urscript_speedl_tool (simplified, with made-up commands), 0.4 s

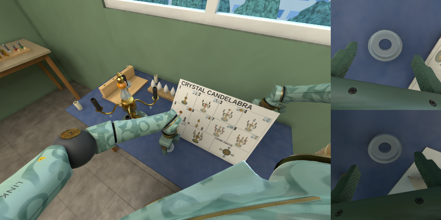R 466 577 393, -25 97 -2, 8 0 -100, 87. L 19 585 256, 1 100 0, 44 0 90, 87. Base. Head -22 51. Camera 629, 0 77 63, 100 0 0

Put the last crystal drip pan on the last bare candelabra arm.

right: speedl(in_tool([0.004, -0.003, 0.013, -0.01, -0.01, 0.01]), a=5)
right: rq_move(54)
left: speedl(in_tool([0.000, 0.000, 0.000, 0.00, 0.00, 0.00]), a=5)
left: rq_move(53)
set_base([0.000, 0.000, 0.000])
set_head([0.00, 0.00])
